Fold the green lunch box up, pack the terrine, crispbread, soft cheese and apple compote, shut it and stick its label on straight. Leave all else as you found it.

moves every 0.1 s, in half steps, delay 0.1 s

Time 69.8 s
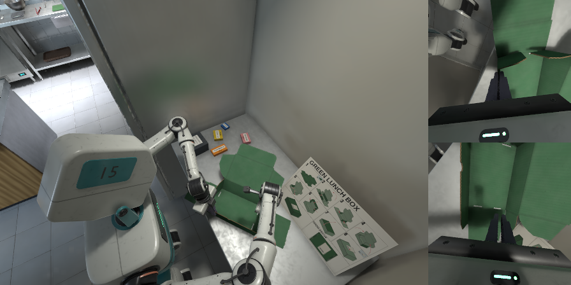C552 R548742341504598518545482587009e517660260 L489756338523597494546494588002e451677412

R597506543513500496500e500548552
R561506528
R524506511503500497503
R508504503503500497503
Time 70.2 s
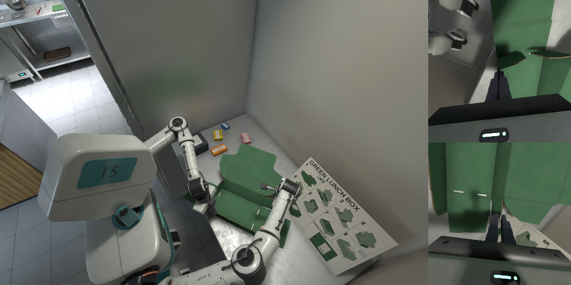C552 R564742348505597525545476586009e517669270 L489756338523597494546495588002e451677412

R504504502501500499503
R504504502500500500503
R504504502500500500495
hold
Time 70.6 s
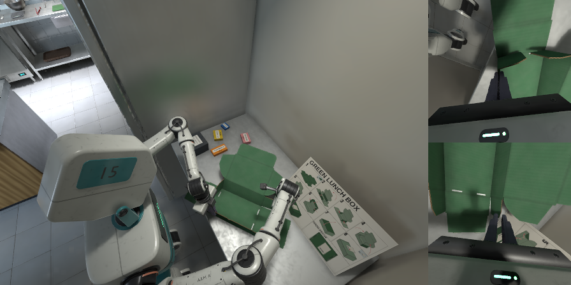C552 R564742348506596526545474586012e517669270 L489756338523597494546494588002e451677412

hold
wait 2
R506506500
hold
R504506502
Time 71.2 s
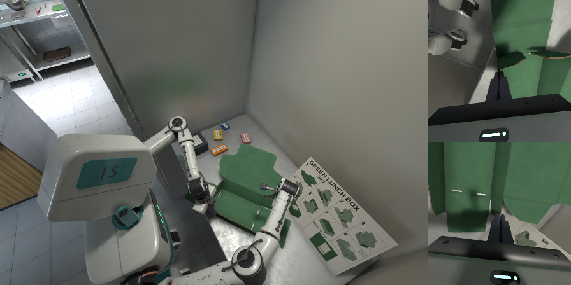C552 R564742348506596526545474586003e517669270 L489756338523597494546494588002e451677412

hold
hold
hold
R526526522501500499495 L497532503
R547550541504500499500 L498528504
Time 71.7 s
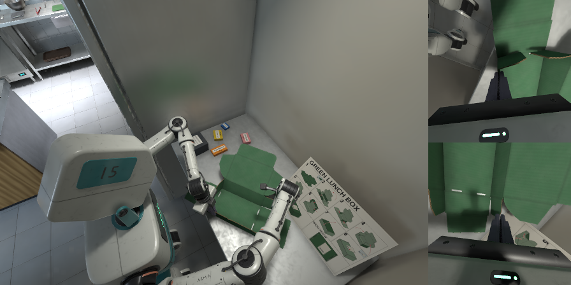C552 R565743348507596526545474586003e517669270 L489756338523597494546494588002e451677412

R532576544
R513590537
R508578514500502497500
R506550483497502494500
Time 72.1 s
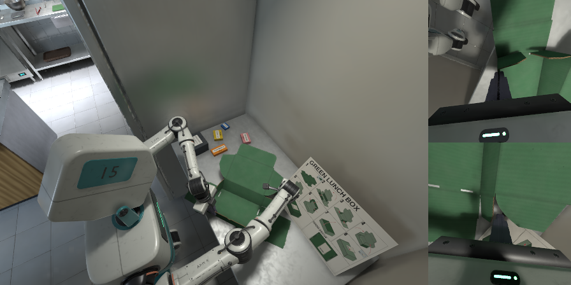C552 R569759356506596527545473585000e512684286 L489756338522597493547495588002e450678413

R496524455495502494500e535464426 Le501512499
R474508437489502497500
R458512422484502501500
R439518434
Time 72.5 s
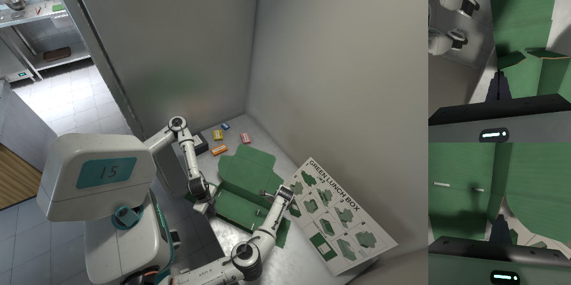C552 R567761346511597522545475586000e517679275 L489756338522597493547495588002e451677412

R418514456500500500500e510450423
R405512477504500499500e502450443
R412512500e495464474
R431510520503498500500e494478505
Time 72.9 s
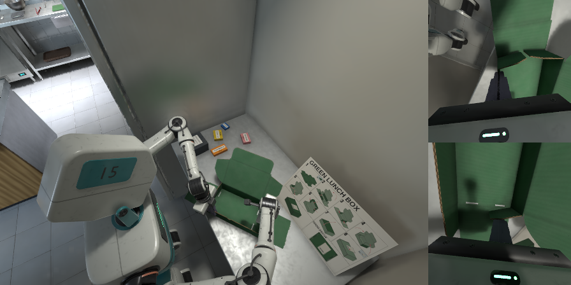C552 R549762338512597522545474585000e519668258 L489756338522597494547495588002e450677412

R449508536503498500500
R463508545503500500500
R477512552
R492510538
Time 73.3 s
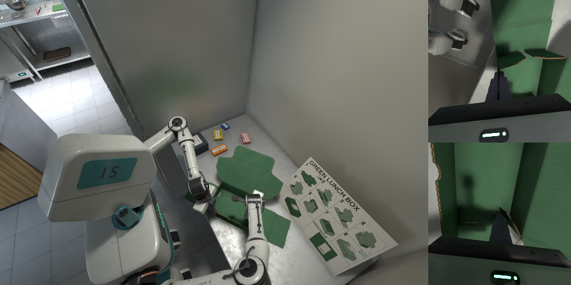C552 R539764346513596524545472585000e518665262 L489756338522597494547495588002e450677412

R504502496
R516482461e503480462
R530444450499500501500e500466448
R533414459497500503540e496460452
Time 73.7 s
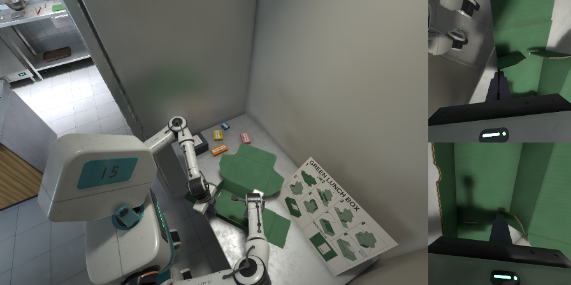C552 R540761343513596524545473585000e518665262 L489756338522597493547495588002e450677412

R520404481497500503540e490458466
R507420490488500505540e489468502
R505462482468500516540e491494555
R505496473451500527540e489522603
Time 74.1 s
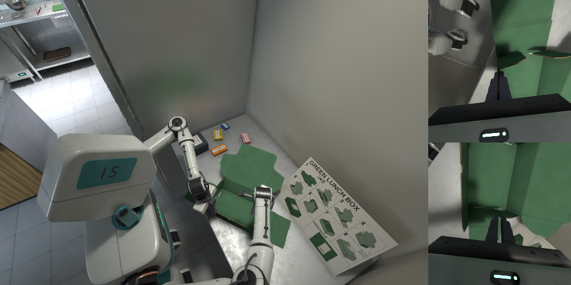C552 R543742338510598517546480587019e516656256 L489756338522597494547495588002e450677412

R501506480458500523540
R499504493480500511540
R502502496496500501540
R504502499500500500540
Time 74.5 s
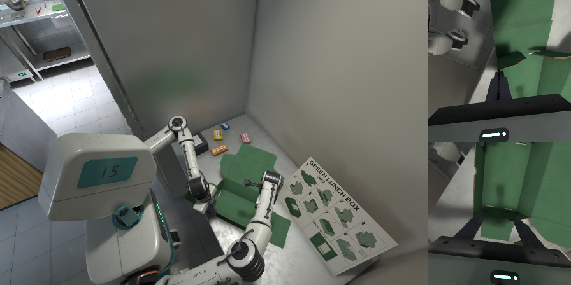C552 R543742335496600494546507588099e514660272 L489756338522597493547496588002e451677412

hold
hold
R504506502
R507518504
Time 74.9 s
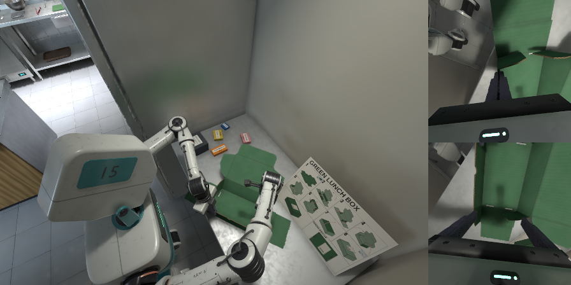C552 R543742335497600494546507588128e514660272 L489756338522597494547495588002e451677412

R510532510
R507532504
R502524496
R498514489
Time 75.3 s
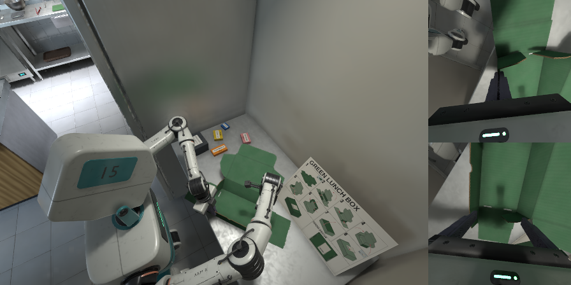C552 R544747336497600494546507588128e515664274 L489756338522597493547495588002e451677412

R492512480
R488512473497500503500
R487514471494500503500
R488518473493500504500
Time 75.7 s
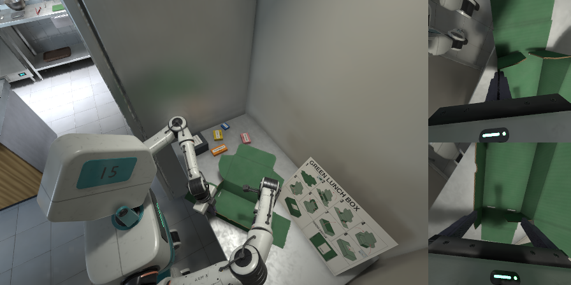C552 R542748331497600495547506588128e516662269 L489756338522597494547495588002e451677412

R491520476e502498493
R495526483504500499500
R499534490516500493500
R500540494522500491500
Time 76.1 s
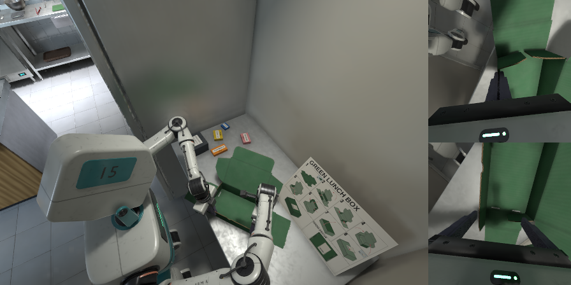C552 R540750328500600499547501588128e516660263 L489756338522597494547495588002e451677412

R500542497524500488493
R501542504524498488500
R501540507522498491500e509528456
R501534504509498497500e508528476
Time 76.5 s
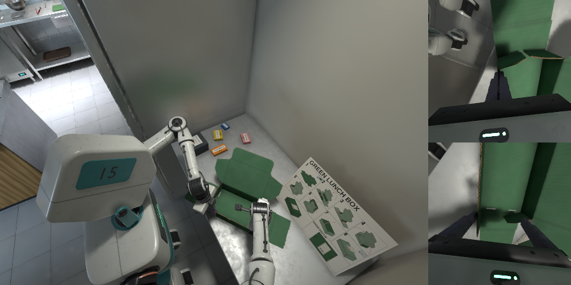C552 R540754328512597521545476586128e518659248 L489756338522597494546495588002e451677412

R499526501498498504500
R500524503494500505500
hold
L496526501
hold
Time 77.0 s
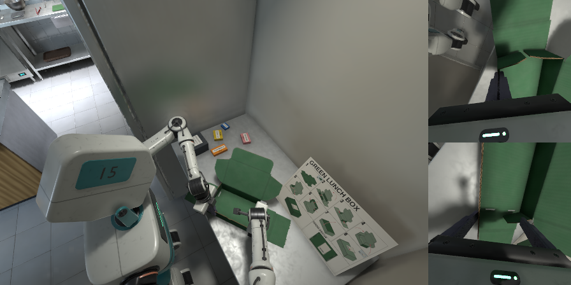C552 R540755328514596525544471585122e518662243 L489756338522597494546495589002e451677412

hold
R500528503 L499514501500500503528
R500532503 L501502501500500500500
R500534500 L503500500
L501492501499500501523
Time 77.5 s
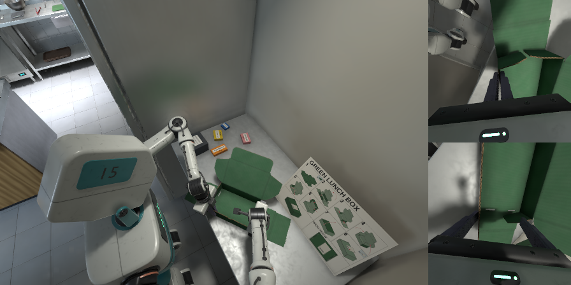C552 R541755329514595526544470585122e518662243 L489756338523597494546494589017e451677412

L498452507497496503500
L492416515498488504493
L473430536497466508500
L457464556494446514494e453474535
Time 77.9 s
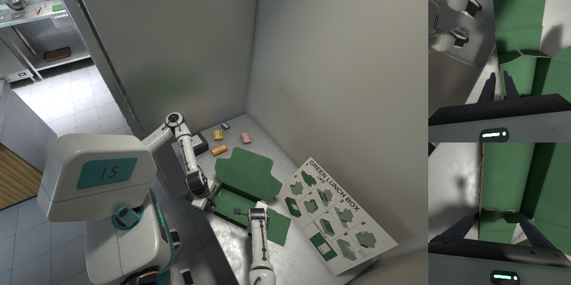C552 R541755329515595527544469585122e518662243 L487744340521598495539496592023e448672414

L449488566494436517500
L450500566494434517495
L448504565494434517500
L447506566495436515496
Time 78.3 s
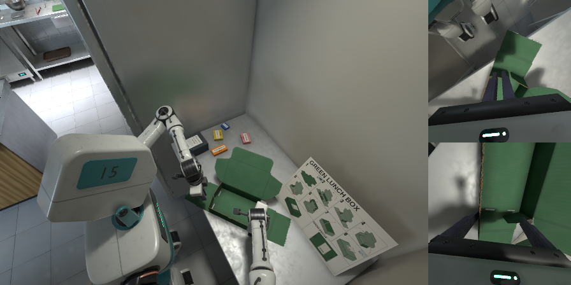C552 R541755329515595527544469585122e518662243 L475741354512599498491503600012e437669422

L445512565497436514500
L445518562498434513500e429508533
L444526563502434511500e430506527
L443530562504434510494
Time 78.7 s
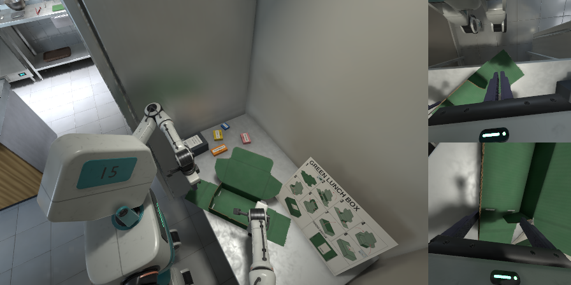C552 R541755329515595527544469584122e518662243 L462743368504600499444503583006e421671431

L443530562503434509500
L447528558503438509500
L468518536503462506500
hold
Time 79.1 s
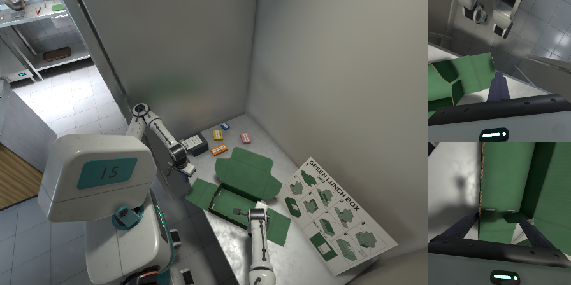C552 R541755329515595527543469584122e518662243 L450749380498600501412498548000e404675435

L503502500
hold
L509502497500500500500
L538494476499500496500
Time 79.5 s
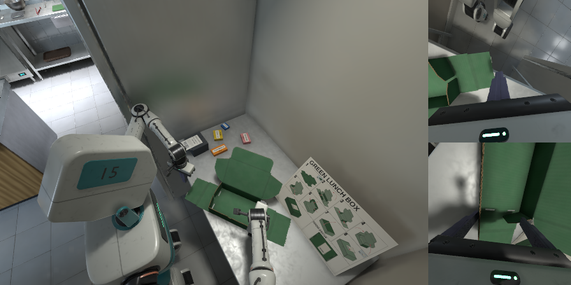C552 R541755329515595527544469584122e518662243 L449749380497600502411497546000e402676436

L571486453495500491500
L587484441493498490500
L586486439492498488500e580480475
L584484441493500487500
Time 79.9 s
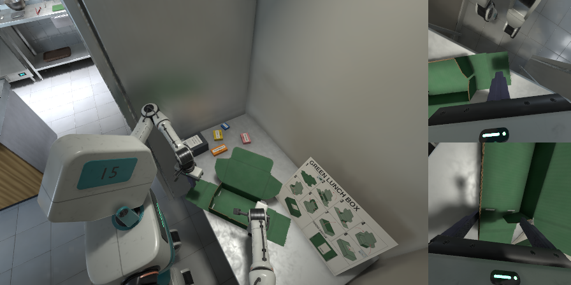C552 R541755329515595527544469584122e518662243 L464746370504600498411504545000e416674433

L586484442493500487500
L588490445493500490500
L588496451
L584504458497500497500
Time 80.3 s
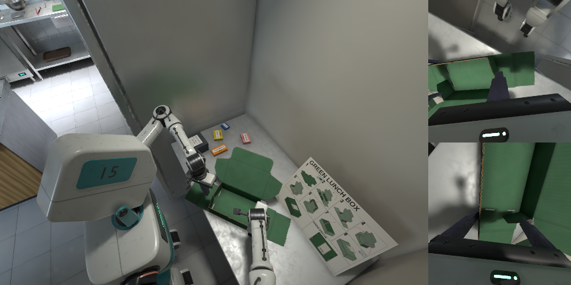C552 R541755329515595527544469584122e518662243 L482743357511599494412513545000e433671425

L573514464
L550532478e538510470
L529548490
L511556500
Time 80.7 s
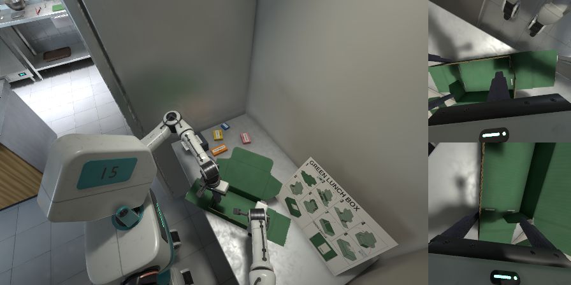C552 R541755329515595528544469584122e518662243 L495748350512599494412513545000e445672417

L497556506
L481536512
L467514520
L458506525
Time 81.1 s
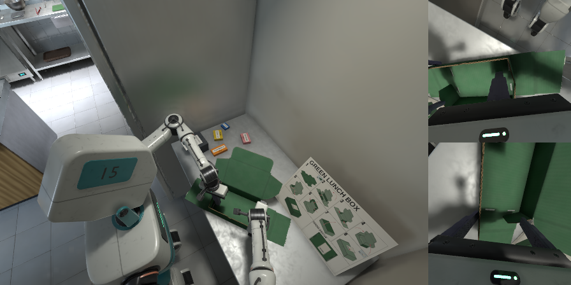C552 R541755329515595528544469584122e518662243 L493757351513599493412514545000e445677417

L458504525
L472500517
L494498505
L519486494
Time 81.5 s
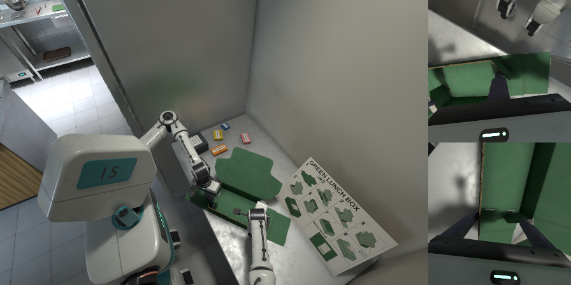C552 R541755329515595528544469584122e518662243 L485757355513599493412515545000e438678423

L532470487e520476484
L520450492
L497440506
L457458527
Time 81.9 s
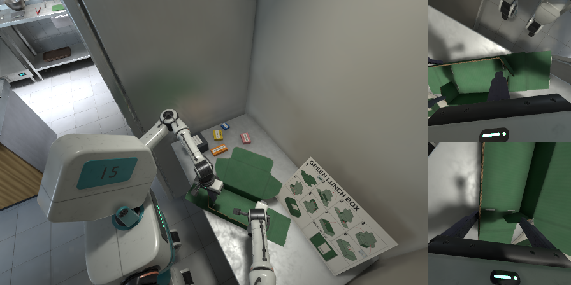C552 R541755329515595528544469584122e518662243 L489748354513599494412514545000e441673421

L422486545501500501500
L407512559503500506500
L406532569504500510500
L413540568505500512500e411518534
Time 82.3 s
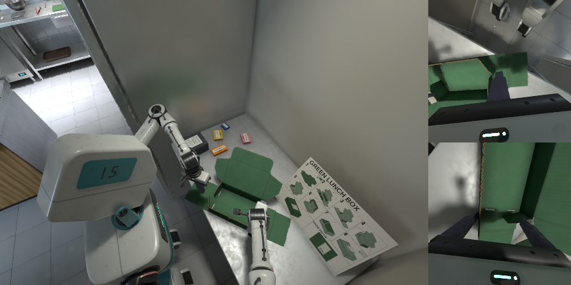C552 R541755329515595528544469584122e518662243 L471746364511599495412512545000e426672429

L420540564507500513500e417514525
L424538562507500513500
L431534558505500512500
L459522535503500509500
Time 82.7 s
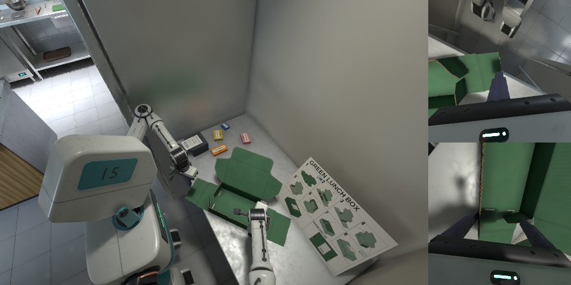C552 R541755329515595528544469584122e518663243 L453754378503600499411503545000e406677435

L488508511
hold
L504502502
hold
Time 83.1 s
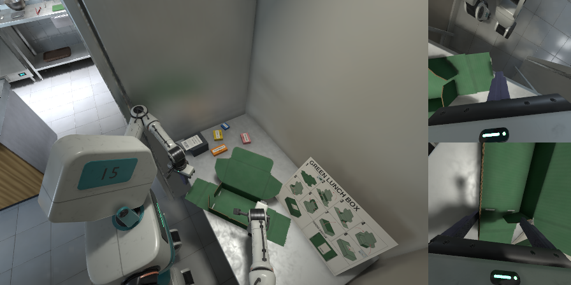C552 R541755329515595528544469584122e518662243 L449756380500600499411501546000e399679436

hold
L508536509500500500500
L515566513500498497500
L517560509499500496500
L516536499497500494500
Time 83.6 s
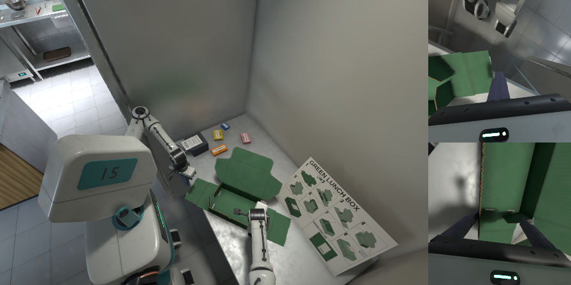C552 R541755329515595528544469584122e518662243 L450763382501600500411501545000e400682436

L516516493496500493500
L517502492496500493500
L517490495497500494500
L513482496497500497500
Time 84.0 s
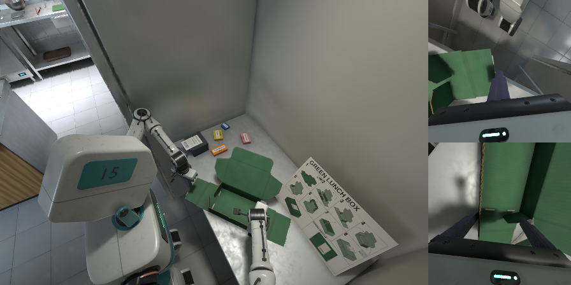C552 R541755329515595528544469584122e518662243 L454768381506600497411507545000e400684436

L517470495497500494500e493486501
R496530493 L521462494496500493500e496478498
L526454492e499482501
L529450490497500494510e507482499
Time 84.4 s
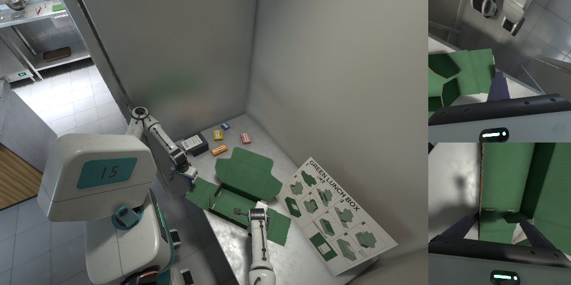C552 R541755329515595527544469584122e518662243 L455762380508600496411509545000e399681436

L536446486496500493508
L543442482495500491520
L548444478493500487500
L551450472492500483528
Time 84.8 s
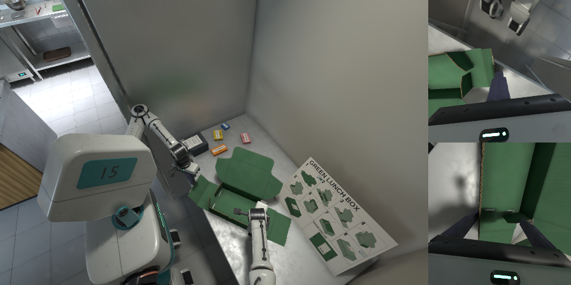C552 R541755329515595527544469584122e518662243 L461750377513599493412515544008e402677436

L553462469488500478500
L558474468487500474514
L561488465487500474500
L565500461487500474508
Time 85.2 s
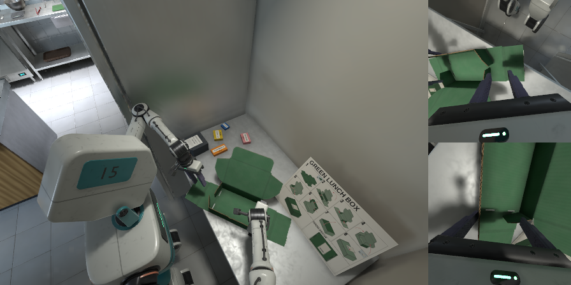C552 R541755329515595528543469584122e518662243 L473741370529595486415532543049e403675435

L566512466485500473500e514514498
L565520470485500473500
L553526475487500477500
L539528483489500483500
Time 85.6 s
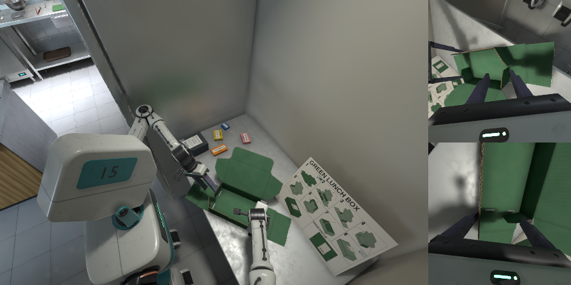C552 R541755329515595528543469584122e518662243 L487742362547585477424552538057e407678435

L523520492
hold
L501504501500500500500
L501502501
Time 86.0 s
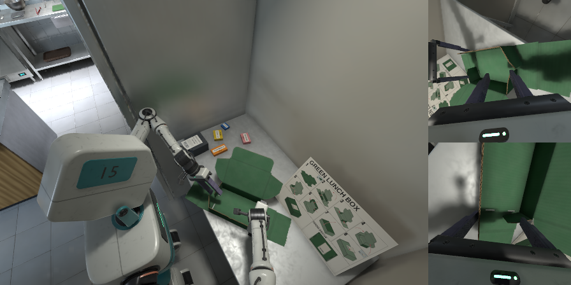C552 R541755329515595528543469584122e518662243 L492746359554580473428560536057e408683435

L496500507501500504477
L458494525512500524500
L415490546524500546461
L393496556525500550500
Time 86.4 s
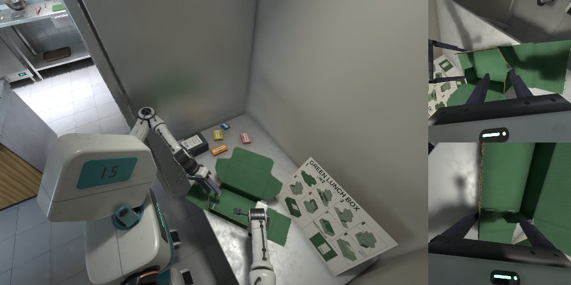C552 R541755329515595528543469584122e518662243 L487745362547585476424553538057e408680435

L389510557522500545467
L388520558520500542500e472488502
L393528556518500537495e467492503
L424556541513500526500
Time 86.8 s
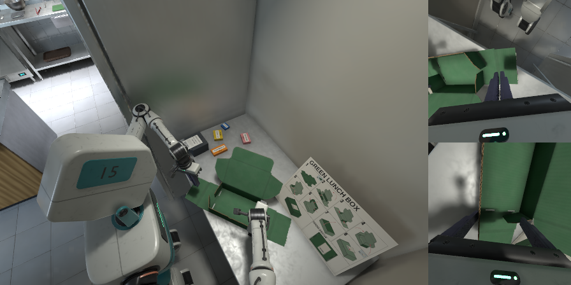C552 R541755329515595528543469584122e518662243 L463746374516598492412518544005e403675436

L457582524507500516500
L488576508500500503500
L513552496496500493500
L526522490495500488500
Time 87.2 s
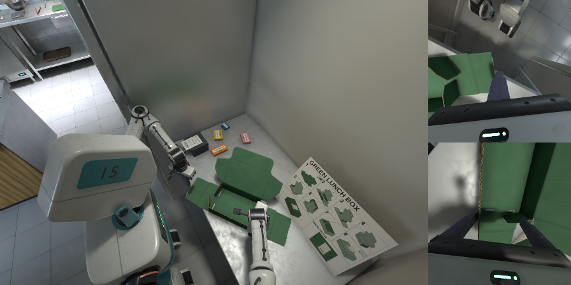C552 R541755329515595528543469584122e518662243 L452760379505600497411506545000e399680436

L534496487495500488500
L533476486
L535462484
L539454483500500503500
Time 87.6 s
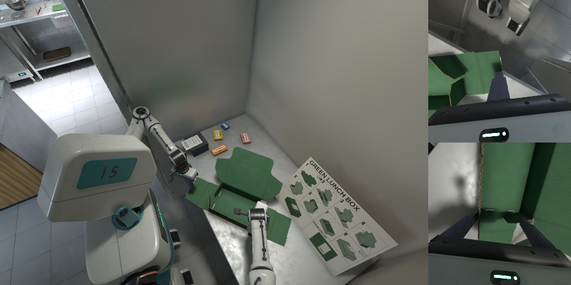C552 R541755329515595528543469584122e518662243 L458761376512599494411514544000e401681436

L543454482503500506500
L548464478504500507500e574470483
L546474479e564472478
L530486488
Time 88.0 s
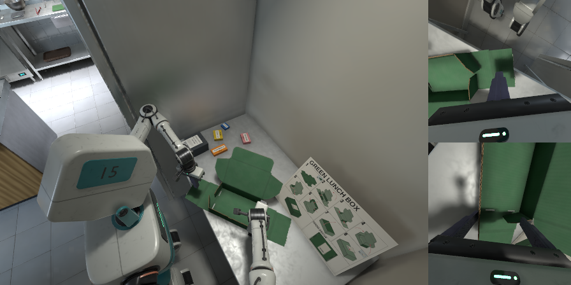C552 R541755329515595528543469584122e518662243 L467751372509600496411510544000e415675433

hold
hold
hold
L472518517501500504500
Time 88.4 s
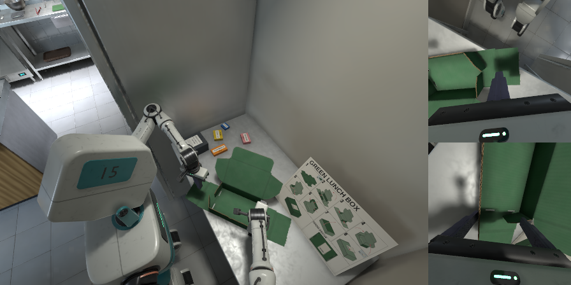C552 R541755329515595528543469584122e518662243 L470749370508600496411509544000e419673432

L444536533503500509500
L429546541504500507500
L429548538503500506500
L447554528503500506500
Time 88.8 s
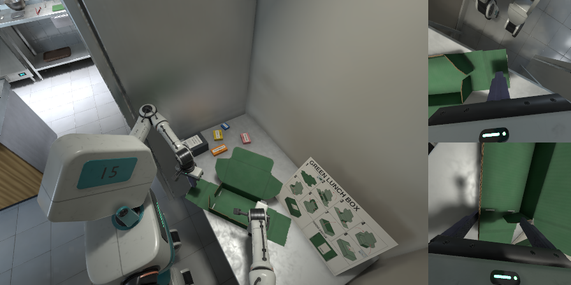C552 R541755329515595528543469584122e518662243 L460755376505600498411505545000e409677435

L467556517
L488546508
L504532502499500499500
L516518496497500494500
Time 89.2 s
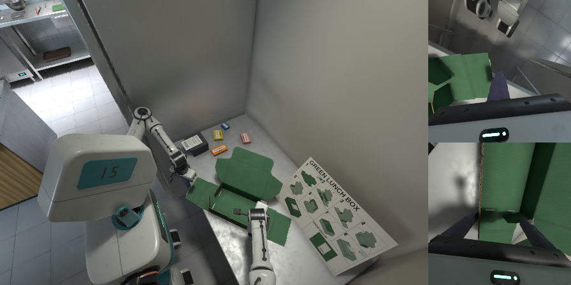C552 R541755329515595528544469584122e518662243 L451766380502600499411503545000e401682436

L520506492496500493500
L519498494497500494500
L513492496497500494500
L511484498
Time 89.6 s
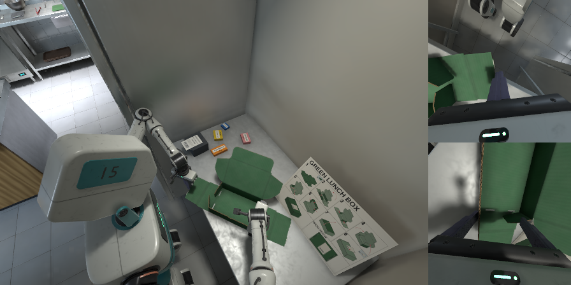C552 R541755329515595528544469584122e518662243 L454768379507600497411507545000e402684436

L514476495496500496500e496486498
L520470492496500493500e493480501
L523470492496500493500e497488500
L517482495
